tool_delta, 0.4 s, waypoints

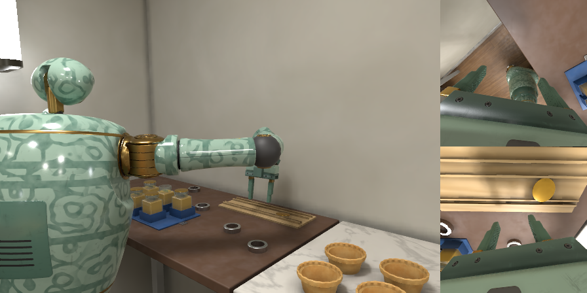R 136 359 1176, -10 99 -10, 87 4 -49, 60. L -645 281 1298, 1 100 0, 100 -1 -6, 110. Base. Camera 435, 0 14 99, 100 2 0

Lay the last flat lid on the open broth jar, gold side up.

R535571521499496525500 L500500500 B500500500
